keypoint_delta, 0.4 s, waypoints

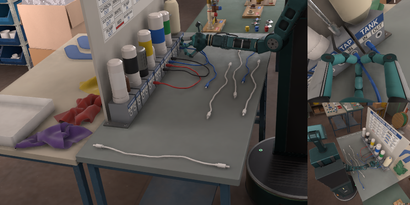R 66 808 1940, -73 44 52, 61 76 21, 11, tips 0 -14 137, 12 7 137, -12 7 137. Base. Camera 850, -6 50 86, 99 12 0

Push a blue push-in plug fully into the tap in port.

R500500500507508503493491498t500514491i481490486m519489485 B500500500
